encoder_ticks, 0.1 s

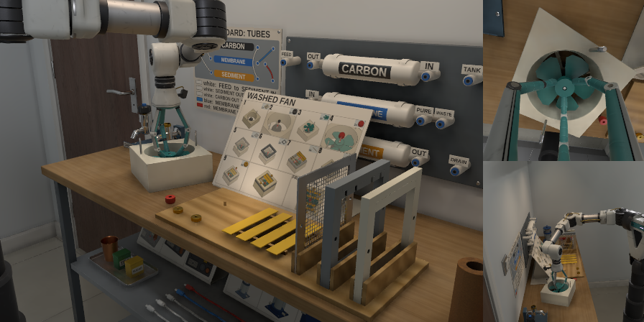R joints 85 42 -103 84 -92 73 -7, 554 -184 78, 0 0 -100, -63 -77 0, 38, tips 0 -22 198, 22 14 199, -23 15 199. Torso joints 478. Base. Camera -600 -951 513, 86 39 -32, 41 -91 -1
3018,2526,874,3008,997,2884,1963,38,0,-22,198,22,14,199,-23,15,199,478,0,0,2048

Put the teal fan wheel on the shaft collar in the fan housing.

3008,2524,872,3003,991,2874,1963,23,0,-7,194,-7,1,189,7,3,189,478,0,0,2048
